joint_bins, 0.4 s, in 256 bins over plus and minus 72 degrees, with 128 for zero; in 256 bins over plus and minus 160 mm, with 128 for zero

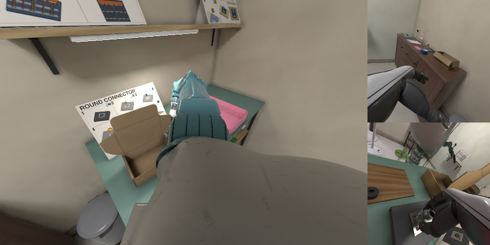R joints 9 89 -53 35 -21 92 32, 183 -678 59, 0 0 -100, 24 97 0, 24, tips 15 27 124, 24 66 125, 5 67 125. L joints -11 17 8 144 33 -63 65, 415 194 146, 38 -77 -52, -86 -50 11, 96, tips 15 12 123, 21 -106 124, 4 -106 125. Torso joints 278. Base. Head -86 39. Camera 86 -85 564, 6 -77 -63, -100 -8 0

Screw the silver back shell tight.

127 154 78 177 215 79 145 25 128 128 128 128 128 128 128 128 128 128 128 128 128 128 128 128 255 128 128 128 128 128 128 128 128 128 128 128 128 128 128 128
